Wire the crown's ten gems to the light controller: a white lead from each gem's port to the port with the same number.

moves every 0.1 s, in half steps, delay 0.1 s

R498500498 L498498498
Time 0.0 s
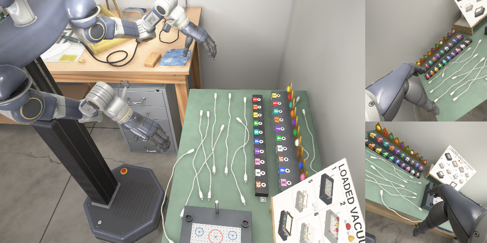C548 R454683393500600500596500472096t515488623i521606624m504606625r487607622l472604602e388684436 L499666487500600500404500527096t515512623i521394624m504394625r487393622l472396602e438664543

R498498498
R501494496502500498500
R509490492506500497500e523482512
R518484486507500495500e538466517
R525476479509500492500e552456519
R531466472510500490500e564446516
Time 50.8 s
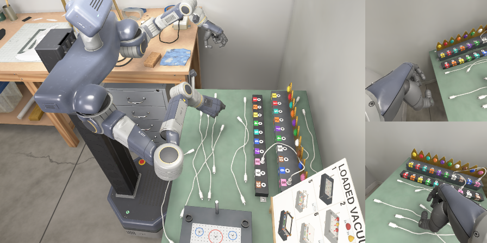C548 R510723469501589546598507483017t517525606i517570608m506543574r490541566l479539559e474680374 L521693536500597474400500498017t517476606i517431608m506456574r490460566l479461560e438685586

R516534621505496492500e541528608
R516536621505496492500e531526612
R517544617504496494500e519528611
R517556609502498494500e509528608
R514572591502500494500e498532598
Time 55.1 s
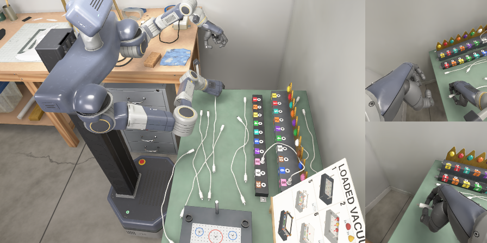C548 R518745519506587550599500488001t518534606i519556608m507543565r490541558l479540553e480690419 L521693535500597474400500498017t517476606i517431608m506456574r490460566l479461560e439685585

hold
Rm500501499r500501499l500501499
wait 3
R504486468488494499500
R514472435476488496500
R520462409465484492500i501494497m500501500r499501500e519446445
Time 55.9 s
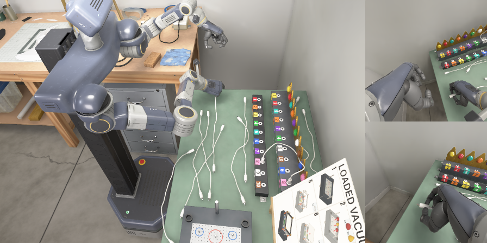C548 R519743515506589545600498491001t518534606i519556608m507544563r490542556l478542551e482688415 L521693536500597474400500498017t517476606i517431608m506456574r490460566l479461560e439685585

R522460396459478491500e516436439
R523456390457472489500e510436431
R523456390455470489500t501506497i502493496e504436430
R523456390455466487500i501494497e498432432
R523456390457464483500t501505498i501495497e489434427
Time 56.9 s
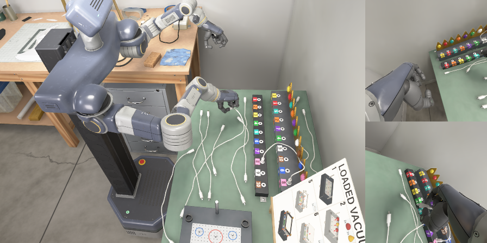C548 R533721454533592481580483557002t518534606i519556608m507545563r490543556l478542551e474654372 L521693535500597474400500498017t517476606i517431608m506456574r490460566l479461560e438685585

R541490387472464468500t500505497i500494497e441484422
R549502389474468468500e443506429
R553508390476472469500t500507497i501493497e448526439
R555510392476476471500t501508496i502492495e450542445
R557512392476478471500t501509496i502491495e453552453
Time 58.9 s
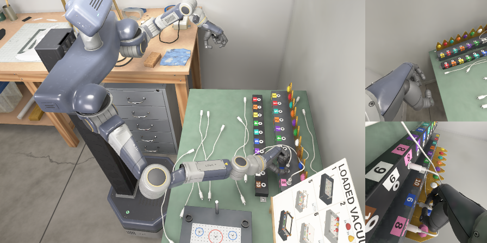C548 R579735391586543471535493594002t520534606i519556608m507545563r490543556l478542551e457690357 L521693535500597474400500498017t517476606i517431608m506456574r490460566l479461560e438685585

hold
hold
hold
R500498494
R501498490
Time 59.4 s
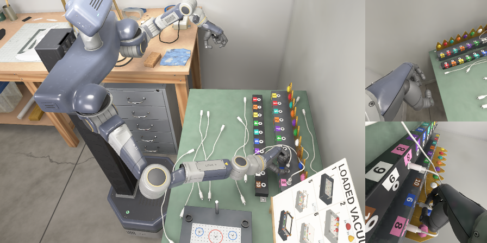C548 R579735391586543471535493594002t520534606i519556608m507545563r490543556l478542551e457690357 L521693535500597474400500498017t517476606i517431608m506456574r490460566l479461560e438685585

hold
R500500498t500505498i501495497
R498504500
R498506500
R498504498
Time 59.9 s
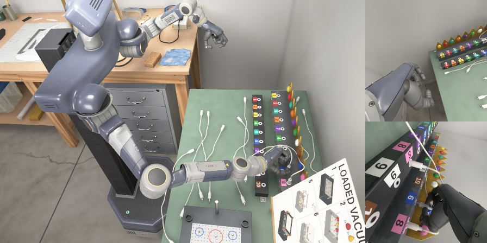C548 R580735390586543471535493594002t519534606i519556608m507545563r490543556l478542551e457691358 L521693535500597474400500498017t517476606i517431608m506456574r490460566l479461560e438685585

R498504498
R496504500
R496504500
Rt500505498i501494497
Rt500506497i501493496
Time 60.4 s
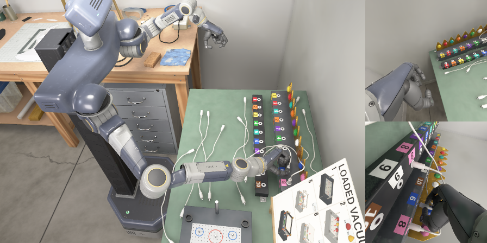C548 R580736390586543471535493594002t519534606i519556608m507545563r490543556l478542551e457692358 L521693535501597474400500498017t517476606i517431608m506456574r490460566l479461560e438685585

Rt500508496i501492495
Rt501509496i502491495
R498502498t501512494i502488493
R500506500t502517490i503483489r500500501
R500514500t503518490i502482487
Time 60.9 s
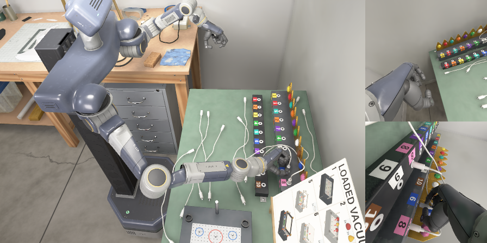C548 R580736390586543472534493594001t518535606i522556608m507545563r490543556l478542551e457692359 L521693535500597474400500498017t517476606i517431608m506456574r490460566l479461560e438685585

R498518496t503519489i501481486
R498518496t504519489i503481487r500500499
R498520496
R496520496
R496518496
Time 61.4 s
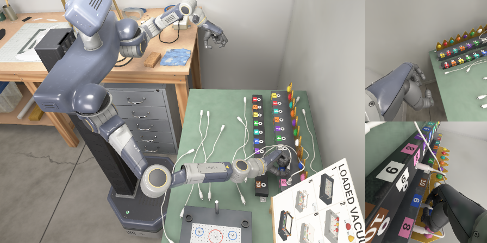C548 R580739390586542472535493594000t516535606i519556608m507545563r490543556l478542551e457695360 L520693536501597474400500498017t517476606i517431608m506456574r490460566l479461560e438685585

hold
R498508498
R498502498
R498500498
hold
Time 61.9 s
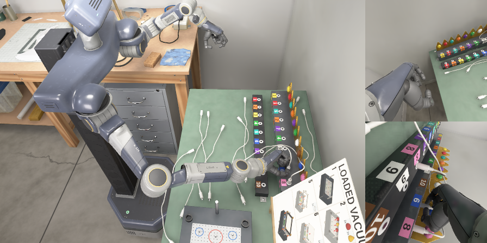C548 R580739390586543472534493594000t517535606i519556608m507545563r490543556l478542551e457694360 L521694535500597474400500498017t517476606i517431608m506456574r490460566l479461560e438685585

hold
R496500500t503514493i503485491
R498496500t501505498i501494497
Rt500499500i500501500
R498496498t500498500i500502500
R496494498t500497501i500504500
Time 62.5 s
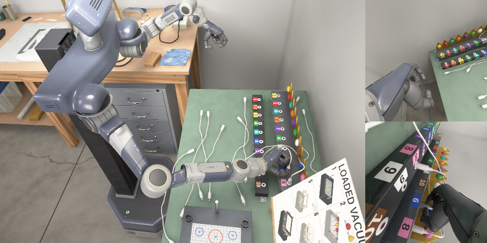C548 R580738390586543471535493594002t517534607i519557608m507545563r490543556l478542551e457693359 L521693535500597474400500498017t517476606i517431608m506456574r490460566l479461560e438685585

R494492500t500496501i500504500
R484490505t499490501i498512499m500499505r500500503l500498503
R472486508t500493500m500498507r500499504l500499503 L498500494500502500500
R461476510i499507500m500498507r500498507l501498506 L496510464502512504500
R453470515t501500499m500500506r500499504l501499503 L494520428505526510500
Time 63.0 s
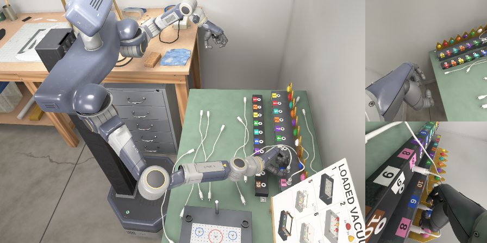C548 R576736391586543471535493594017t517524608i517569608m507544568r490542559l478541553e453690355 L521694534500597474400500499017t517476606i517431608m506456574r490460566l479461560e440685585

R451468515m500500504r500501504 L492528398505538512500
R449466513502502500500t500500499m500500503r500500502l500500502 L493534384503542510500e575496477
R440462508504504498500r500500502 L490538378500542508500e578500469
R430458504508508498500 L488538378500540508500e580504463
R414450501512516495500r500499501l500500502 L488536378499538508500e581508453
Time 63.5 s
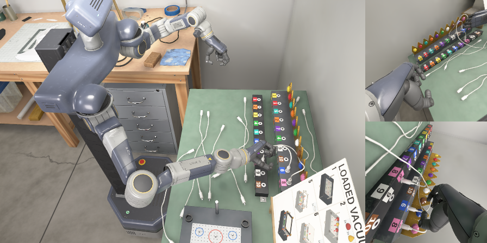C548 R561726395586542470537491593017t517525606i517570608m507543574r490541564l478540558e443682345 L518703505482596481407490534017t517476606i517431608m506456574r490460566l479461560e460685578

R402442498514522495500r500499501 L488536378497534508500e581512443
R397440492522528499500r500499501 L488538378495530508500e576514437
R401442486530536502500l501499501 L491538380495526508500e572510433
R414448475539546510500r500500501 L491538380495522508500e566512428
R428456464547552515500 L489538380493520508500e557520422
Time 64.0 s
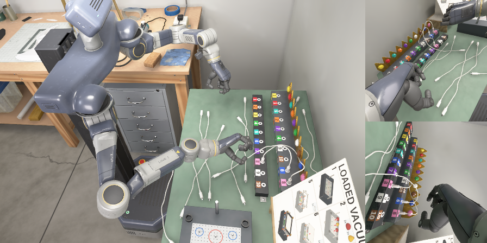C548 R535712392576550458559473576017t517525606i517570608m507543574r490540566l479539560e425680338 L515713472469594485422483561017t517476606i517431608m506456574r490460566l479461560e480688561

R441464460551554519500 L491538380489520509500e549522419
R447468457554554523500 L491538382486522507500e541522417
R449468455556550525500 L491536382486524505500e535524414
R449470455556544523500 L489536382484526503500e528526408
R449470453556536523500 L489538380482530503500e520526405
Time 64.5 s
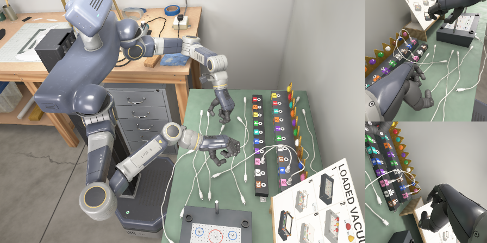C548 R518704380542583463591464522017t517525606i517570608m507543574r490540566l479539560e417675336 L512724439458589484439485578017t517476606i517431608m506456574r490460566l479461560e492694537

R449470453556528523500 L491540382482530501500e514526399
R449472453553520521500 L491548388482528499500e504526400
R447472455551516521500 L492562396484524499500e494526402
R447472455549518521500 L495576414486516497500e487528415
R449476459545520521500 L496584432490508497500
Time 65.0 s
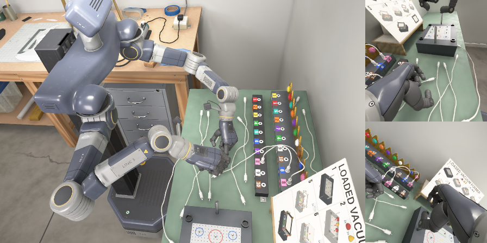C548 R503697368519598502597482486017t517525606i517570608m507543574r490540566l479539560e398671337 L509738408453587484462496592017t517476606i517431608m506456574r490460566l479461560e492700510

R456478467537520518500 L497576450
R464482474527520514500 L498562466
R479490487515514509500 L501536484
R492496499 L500512496
hold
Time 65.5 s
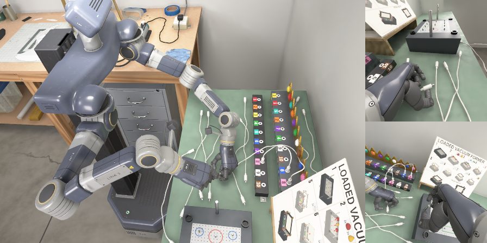C548 R494693362509596525595500468017t517525606i517570608m507543574r490540566l479539560e393671338 L508754398453586482464500593017t517476606i517431608m506456574r490460566l479461560e488704500

hold
L500498502
hold
hold
hold
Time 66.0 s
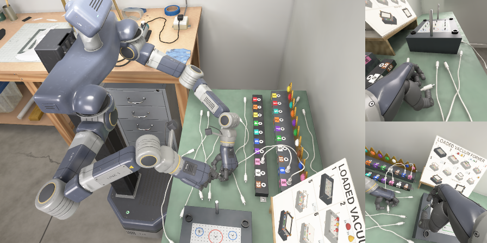C548 R494693362509596525595500468017t517525606i517570608m507543574r490540566l479539560e393671338 L509754397453587482463500593017t517476606i517431608m506456574r490460566l479461560e488704500

R498498504 L498496504
R498498506 L498496506
hold
hold
hold
L500512502500498500500t500495500i500505500
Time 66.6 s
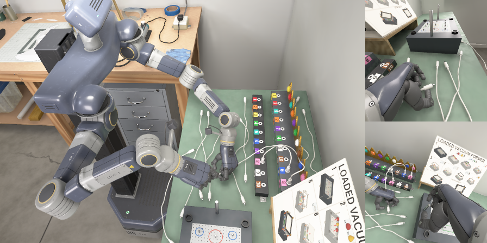C548 R494693362509596525595500468017t517525606i517570608m507543574r490540566l479539560e393671338 L509754398453587482463500593017t517476606i517431608m506456574r490460566l479461560e488704501

L500524504500496500500
L500524504500496500500
L500514502i500505500
L498506502t500499500
Lt500498500i500505500
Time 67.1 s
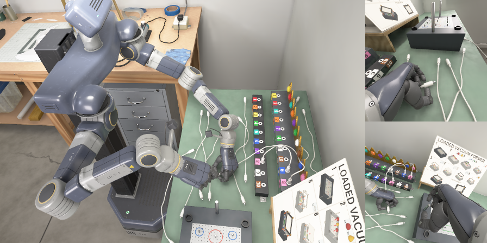C548 R494693362509596525595500468017t517525606i517570608m507543574r490540566l479539560e393671338 L509759398454586481461500592009t517471606i518437608m506456574r490460566l479461560e487706500

Lt500497500i500505500
Lt500496500i501505500
Lt500496500i501505500
Li501505500
Lt500499499i500502499
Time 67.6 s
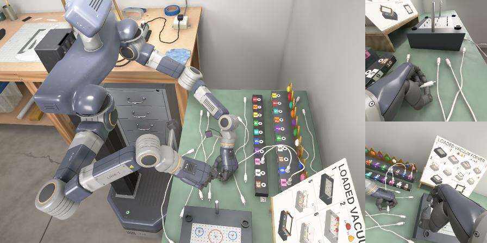C548 R494693362509596525595500468017t517525606i517570608m507543574r490540566l479539560e393671338 L509759398454587481461500592002t518467606i519443608m506456574r490460566l479461560e487706500

L496500502t500494497i501507496m500500498r500499498l500499498
L496494502t501489494i502511493m500500497r500500497l501500497
L498484502t501491497i502508496m500500497r500500497l501499497
L498468502t501495498i501505498m500500497r500500497l501499497
L498458502m500500497r500500497e513482509
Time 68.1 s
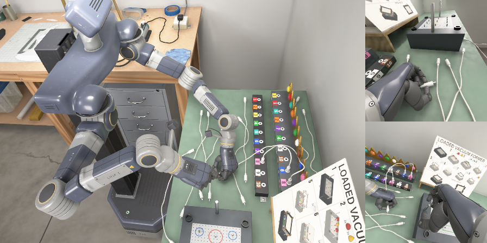C548 R494693362509596525595500468017t517525606i517570608m507543574r490540566l479539560e393671338 L509757398454587481461499592001t518466606i520444608m506456571r490460563l479460557e488706501

L500454502m500500497r500500497l500500498e515478509
L500454502m500500497r500500497l500500498e512480505
L498462502e508486503
L498470502m500500497r500499497l500499498e506488502
L498482502
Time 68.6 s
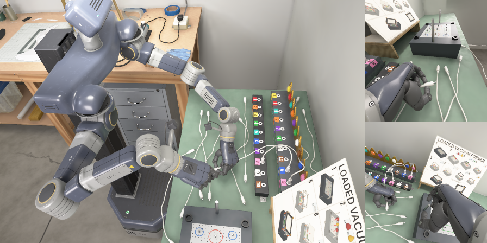C548 R494693362509596525595500468017t517525606i517570608m507543574r490540566l479539560e393671338 L509746398454587481461500592001t518466606i519444608m506456567r490460559l479460553e491701503

Lt500495498m500500497l500499498
hold
Lm500499498r499499499
hold
hold
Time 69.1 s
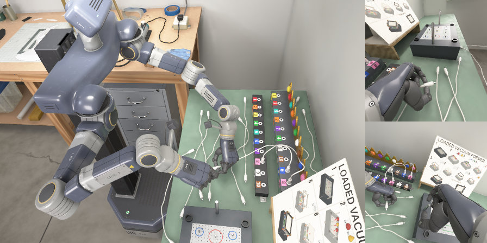C548 R494693362509596525595500468017t517525606i517570608m507543574r490540566l479539560e393671338 L509745398454587481461500592001t517466606i519444608m506456563r490459557l478458551e491701503

L509484513507506480500r500498499
L522468529515510455500
L531460540518510439500t501495497i501506496
L535458546518508433500t501494497i501507496e527444540
L535456548516506429500t501492496i501508495e525442541
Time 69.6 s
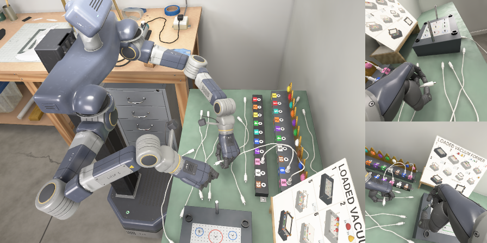C548 R494693362509596525595500468017t517525606i517570608m507543574r490540566l479539560e393671338 L516739405486599493467502595001t517466606i519444608m506455563r490457556l478458551e496691510

L535458548516504429500t501491496i502509495
L537460546518502433500t501490495i502510494
L541464546520502435500t501489494i502511493
L545474549520506437500
L552484555520508441500e502482530
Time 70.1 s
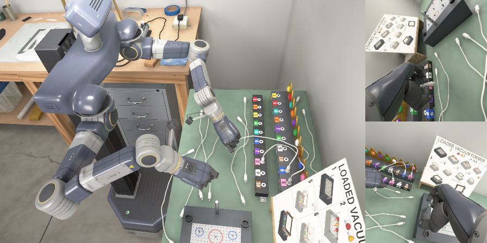C548 R494693362509596525595500468017t517525606i517570608m507543574r490540566l479539560e393671338 L529728418548588508474505596001t517466606i519445608m506455563r490457556l478458551e499681518

L560500558516512443500t501491495i502509494e498492538
L568514558512514443500t501492496i502508495
L577526553507516447500t501493497i501507496
L583532545501518456500t501496498i501505497
L580538525498514474500t501495498i501506497
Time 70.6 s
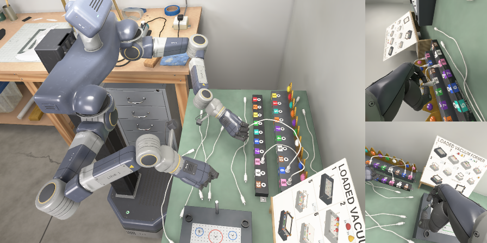C548 R494693362509596525595500468017t517525606i517570608m507543574r490540566l479539560e393671337 L549730432585552508488504599001t517466606i519444608m506455563r490457556l478458551e496687531

L566540506498508492500
L548538497496504500500e495522482
L528534496t501494497i501507496
L510524499t501495497i501506497
L502512502
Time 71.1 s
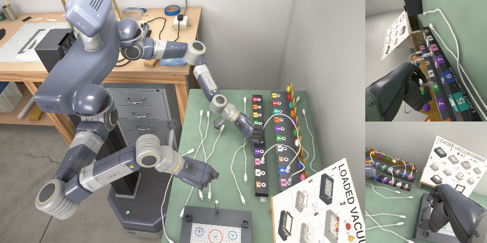C548 R494693362509596525595500468017t517525606i517570608m507543574r490540566l479539560e393671338 L563740433589546502494507600001t517466606i519444608m506455563r490457556l478458551e494694529

L500506504t500496498
hold
L498500502
hold
hold
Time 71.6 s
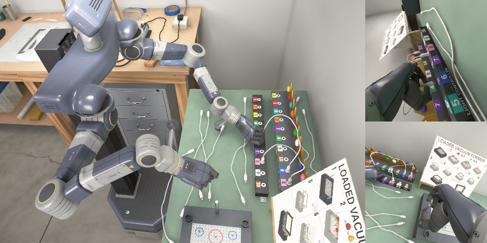C548 R494693362509596525595500468017t517525606i517570608m507543574r490540566l479539560e393671338 L563742433589546502494507600001t517466606i519444608m506455563r490457556l478458551e493695529

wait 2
L498502502
L498506500
L498506500
L498506502
L498504502
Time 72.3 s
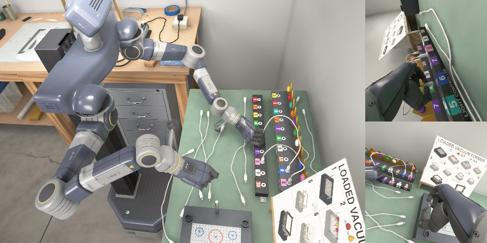C548 R494693362509596525595500468017t517525606i517570608m507543574r490540566l479539560e393671338 L563743433589546502494507600001t517466606i519444608m506455563r490457556l478458551e493696529

L498504502
L498504502
L498504502
Lt501494497i501507496
L500502502t501493497i501508496
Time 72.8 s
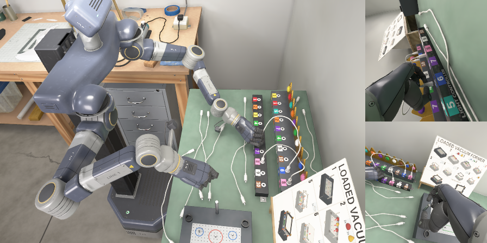C548 R494693362509596525595500468017t517525606i517570608m507543574r490540566l479539560e393671338 L563744433589546502494507600001t517466606i519444608m506455563r490457556l478458551e492697528

Lt501492496i501509495
Lt502491495i502510494
Lt502488493i502513492
L500506504t503483490i502517488
L500512508t503482489
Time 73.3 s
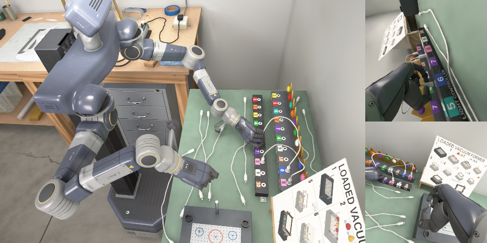C548 R494693362509596525595500468017t517525606i517570608m507543574r490540566l479539560e393671338 L563745432589546502494507600001t516465606i521444608m506455563r490457556l478458551e492698528

L500516508t504481489i501519487
L498518506i503519487
L498522504
L498522504
L498520506
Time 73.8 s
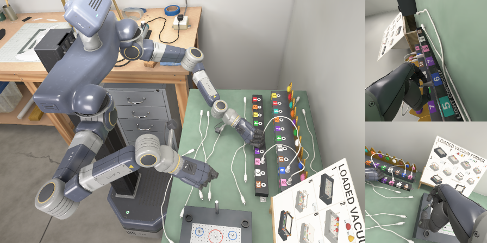C548 R494693362509596525595500468017t517525606i517570608m507543574r490540566l479539560e393671338 L564746433589545502494508600000t515465605i519444608m506455563r490457556l478458551e491700528

R502500502 L498518504
L498510504
L498502502
L498500502
hold
